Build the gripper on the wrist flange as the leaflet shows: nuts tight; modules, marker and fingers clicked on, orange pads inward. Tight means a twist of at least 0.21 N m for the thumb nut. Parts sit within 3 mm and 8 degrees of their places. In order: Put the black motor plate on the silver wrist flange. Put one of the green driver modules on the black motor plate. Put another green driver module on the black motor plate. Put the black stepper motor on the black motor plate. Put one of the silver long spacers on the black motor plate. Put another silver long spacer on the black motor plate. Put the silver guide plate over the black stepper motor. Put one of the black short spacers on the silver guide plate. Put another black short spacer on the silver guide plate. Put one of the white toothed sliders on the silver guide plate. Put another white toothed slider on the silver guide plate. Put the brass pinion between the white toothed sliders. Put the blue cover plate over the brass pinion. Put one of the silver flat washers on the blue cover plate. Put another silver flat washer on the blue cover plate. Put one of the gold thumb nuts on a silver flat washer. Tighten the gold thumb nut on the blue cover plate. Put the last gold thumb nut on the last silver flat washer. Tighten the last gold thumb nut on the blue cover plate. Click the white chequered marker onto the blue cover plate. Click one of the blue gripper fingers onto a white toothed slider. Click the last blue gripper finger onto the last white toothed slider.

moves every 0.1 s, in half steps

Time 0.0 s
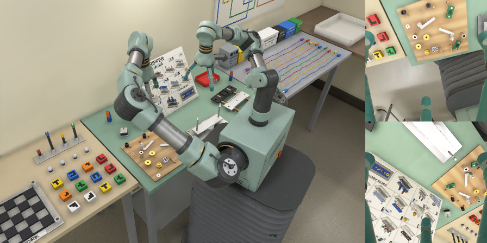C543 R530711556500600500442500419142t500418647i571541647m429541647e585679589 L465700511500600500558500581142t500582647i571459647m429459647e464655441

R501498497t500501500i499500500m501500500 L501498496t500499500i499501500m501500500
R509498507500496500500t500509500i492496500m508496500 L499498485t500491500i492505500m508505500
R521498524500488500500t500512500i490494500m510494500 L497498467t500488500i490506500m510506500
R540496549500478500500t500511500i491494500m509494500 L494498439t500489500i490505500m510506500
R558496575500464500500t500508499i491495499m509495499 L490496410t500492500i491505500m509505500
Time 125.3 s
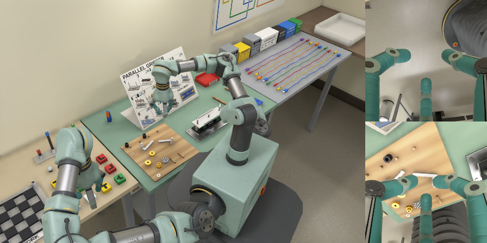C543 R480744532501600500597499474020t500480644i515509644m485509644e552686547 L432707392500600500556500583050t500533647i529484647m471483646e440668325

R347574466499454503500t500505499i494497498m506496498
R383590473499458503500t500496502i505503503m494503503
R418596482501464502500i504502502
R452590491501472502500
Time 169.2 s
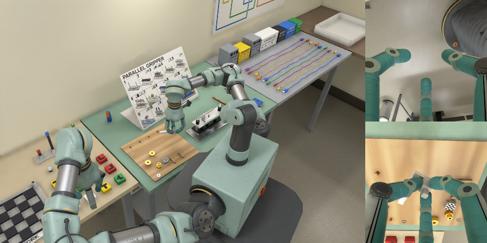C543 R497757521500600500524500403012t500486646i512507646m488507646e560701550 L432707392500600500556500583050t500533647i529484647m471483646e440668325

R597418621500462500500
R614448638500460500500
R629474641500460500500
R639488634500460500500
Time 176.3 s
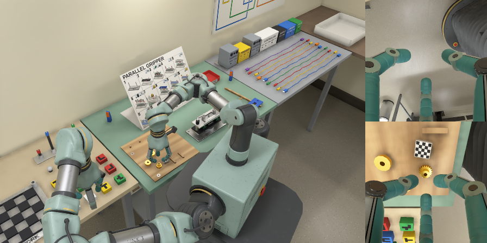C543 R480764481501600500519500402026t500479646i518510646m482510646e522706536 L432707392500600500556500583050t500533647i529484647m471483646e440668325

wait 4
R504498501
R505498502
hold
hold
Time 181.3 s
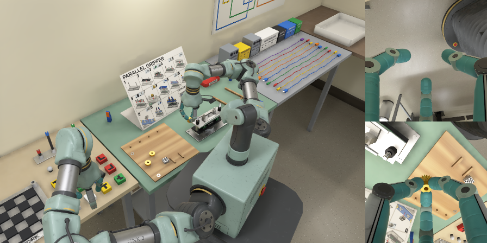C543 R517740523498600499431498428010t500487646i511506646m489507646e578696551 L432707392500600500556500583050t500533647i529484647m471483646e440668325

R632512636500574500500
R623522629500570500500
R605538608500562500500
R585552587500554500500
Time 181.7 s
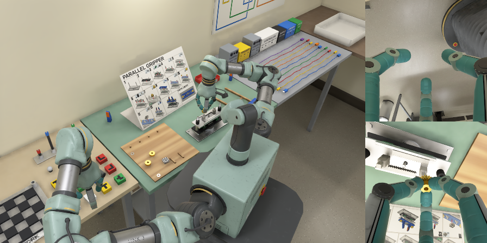C543 R535743542497600499410497456010t500487646i511506646m489507647e603700546 L432707392500600500556500583050t500533647i529484647m471483646e440668325

R558558558500542500500
R535554534500530500500
R518538515500518500500
hold
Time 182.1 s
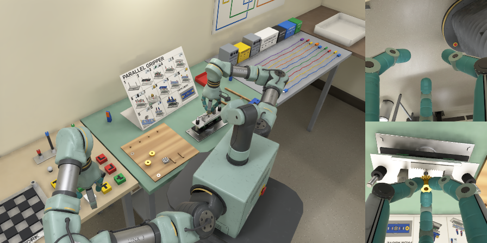C543 R540751548497600499404497471010t500487646i511506646m489507647e611703542 L432707393500600500556500583050t500533647i529484647m471483646e440668326

hold
hold
R501498497
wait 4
R499498496
hold
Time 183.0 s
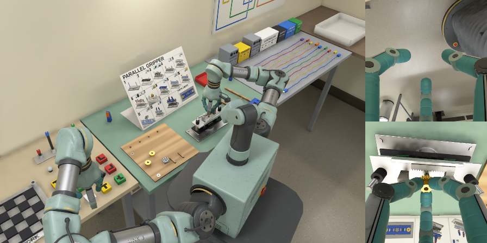C543 R540752548497600499404497472010t500487646i511506646m489507647e612703542 L432707393500600500556500583050t500533647i529484647m471483646e440668326

hold
hold
R501496497
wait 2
R501498497
R503502497503500501500
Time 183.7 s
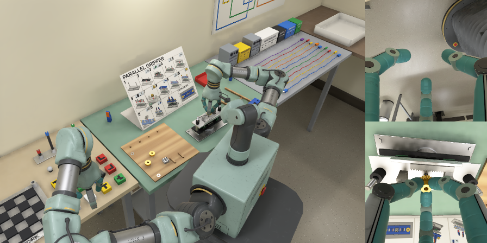C543 R540752548497600499404497472010t500487646i511506646m489507647e611703542 L432707392500600500556500583050t500533647i529484647m471483646e440668326

R503506497503500503500
R503510497i488495494m511493494
R501512497
R501514497
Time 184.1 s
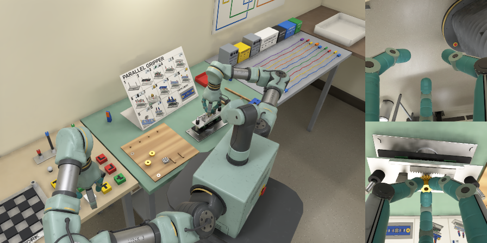C543 R540754548496600500404496472010t500487646i511506646m488507647e613704542 L432707392500600500556500583050t500533647i529484647m471483646e440668326

R501514497
R501514497
R501514497
R501510497
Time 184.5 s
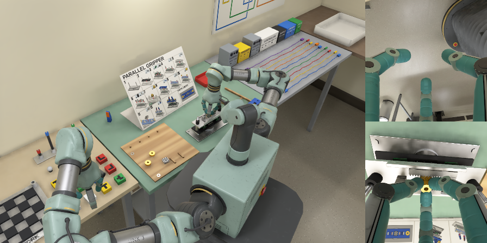C543 R540757548495600500404496472010t500487646i511506646m488507647e613704542 L432707393500600500556500583050t500533647i529484647m471483646e440668326

hold
hold
hold
Rt500505498i493496496m508496496
Rt500501499i498499499m502499499
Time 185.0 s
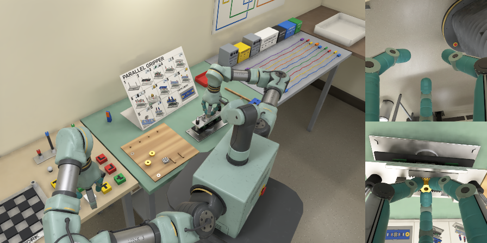C543 R540757548495600500404496472010t500487646i511506646m488507647e613704542 L432707392500600500556500583050t500533647i529484647m471483646e440668326

R502492499t500499500i501501500m499501500
R504474499500492500500t500499500
R514452497500480500500i501501500m499501500
R540430494502456499500
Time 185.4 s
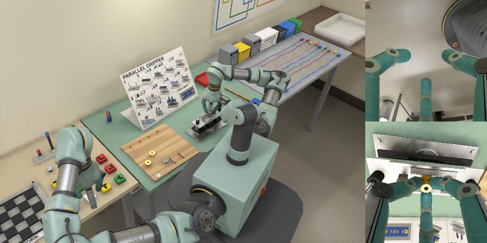C543 R541754548495600500406496467013t500486647i512508647m487508647e613704541 L432707393500600500556500583050t500533647i529484647m471483646e440668326

R576424493504432499500
R616440494504410499500i501500500
R647462504504396499500
R662482528503388497500t500499500e617490409 Le499500503
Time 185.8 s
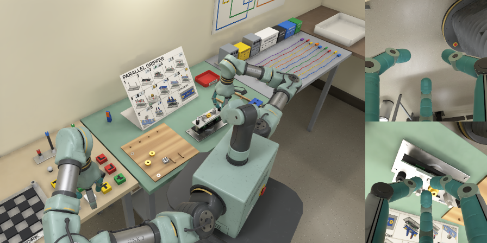C543 R557745548496600500428497430014t500486647i513508647m487508647e624704535 L432707392500600500556500583050t500533647i529484647m471483646e440668326

R665494555505382496500e608464403
R660496582505380496500e582430414
R654496603505376496500e556410430
R644500617505376496500e530418453
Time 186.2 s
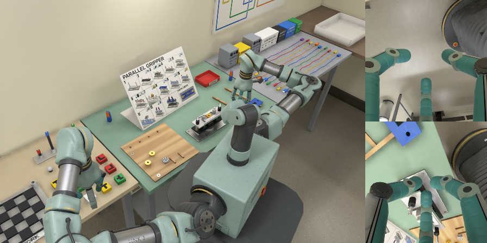C543 R581745560497600499481498402014t500485647i513508647m487508647e639697522 L432707393500600500556500583050t500533647i529484647m471483646e440668326

R637512622505378496500
R625538616506382498500
R609564602505388496500
R584586577505400496500
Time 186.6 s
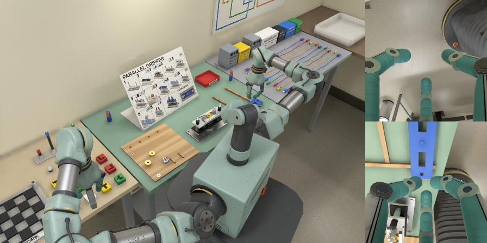C543 R599751577498600499540500408014t500485647i513508647m487508647e640689519 L432707393500600500556500583050t500533647i529484647m471483646e440668326

R558596552503412497500
R533588529504432499500
R517572513502448499500
R508548504502468499500
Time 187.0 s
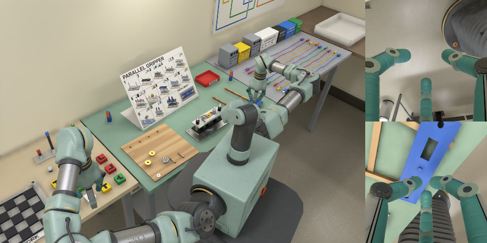C543 R604764583499600500570500428014t500485647i513508647m487508647e638691522 L432707393500600500556500583050t500533647i529484647m471483646e440668326

hold
hold
hold
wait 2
Rt500493500i507504500m493503500
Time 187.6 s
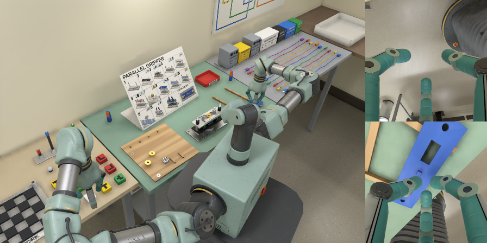C543 R605767583500600500573500432014t500485647i513508647m487508647e638692522 L432707393500600500556500583050t500533647i529484647m471483646e440668326

Rt500484500i514508500m486508500
Rt500477500i520512500m480511500
Rt500474500i524514500m476514500
Rt500476500i522513500m478513500
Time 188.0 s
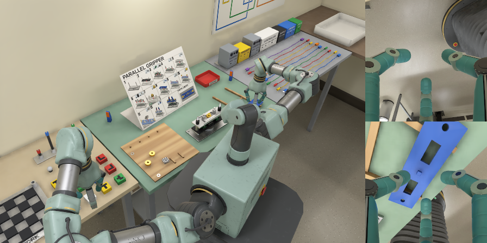C543 R605767583500600500573500432048t500466647i527516647m473516647e638692522 L432707393500600500556500583050t500533647i529484647m471483646e440668326

hold
hold
Rt500498500
R501504497
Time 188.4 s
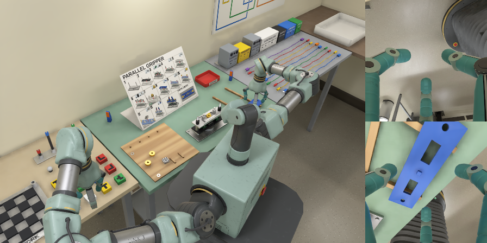C543 R605767583500600500573500432089t500447647i545526647m455526647e638692522 L432707393500600500556500583050t500533647i529484647m471483646e440668326

R499516498
R499532498e496518508
R499544498500498500500
R499546498
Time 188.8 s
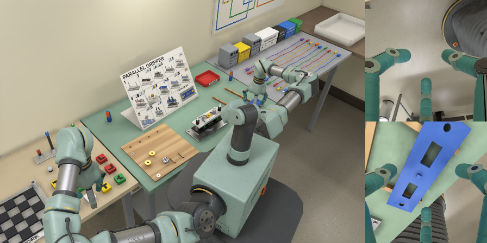C543 R605770583500600500573500432090t500447647i546527647m454526647e637694523 L432707393500600500556500583050t500533647i529484647m471483646e440668326

R499542498
R499530498
R499516496502500499500
R501506497
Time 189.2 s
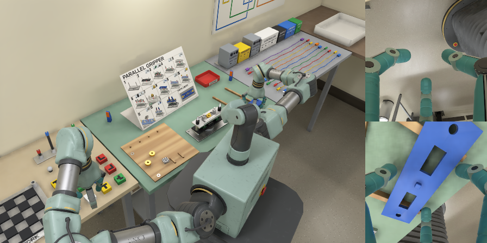C543 R604776583500600500574500432090t500447647i546527647m454527647e636695524 L432707393500600500556500583050t500533647i529484647m471483646e440668326

hold
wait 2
Rt500503500i497498500m503498500
Rt500505500i496497500m504498500
hold
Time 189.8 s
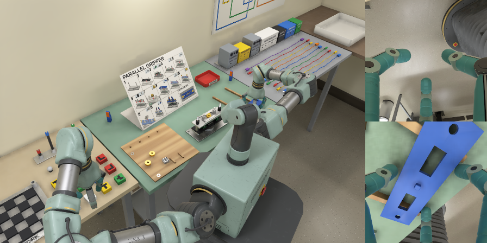C543 R604777583500600500574500432085t500449647i544525647m456525647e637695524 L432707393500600500556500583050t500533647i529484647m471483646e440668326

Rt500505500i496497500m504497500
Rt500505500i496498500m504497500
Rt500505500i496498500m504497500
Rt500500499i499500500m504498500
Rt500501500i499499500m501499500
Rt500505499i495496499m505497499
